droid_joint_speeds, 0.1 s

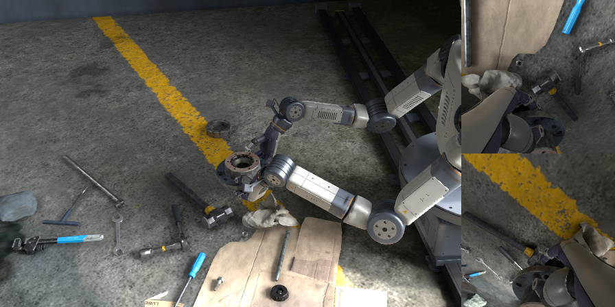R joints 36 11 -25 79 36 -63 163, 723 -74 203, 78 61 -14, -10 -9 -99, 8, tips 17 50 117, 20 72 126, 4 72 126, -12 75 122, -27 75 109. L joints 33 4 -15 79 30 -67 156, 722 72 203, 78 -61 -14, 10 -9 99, 7, tips 17 -49 117, 21 -71 126, 4 -72 126, -12 -78 121, -27 -77 109. Torso joints 22. Base. Camera 420 1386 1250, 19 -80 -57, -98 -19 -5

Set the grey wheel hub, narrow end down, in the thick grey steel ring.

[0.00, 0.00, 0.00, -0.01, 0.00, 0.00, 0.00, 1.00, 0.000, 0.000, 0.000, 0.000, 0.000, 0.000, 0.000, 0.000, 0.000, 0.000, 0.000, 0.000, 0.000, 0.000, 0.000, 0.00, 0.00, 0.00, -0.01, 0.01, 0.01, 0.00, 1.00, 0.000, 0.000, 0.000, 0.000, 0.000, 0.000, 0.000, 0.000, 0.000, 0.000, 0.000, 0.000, 0.007, 0.015, -0.002, 0.000, 0.060, -0.249, 0.09]
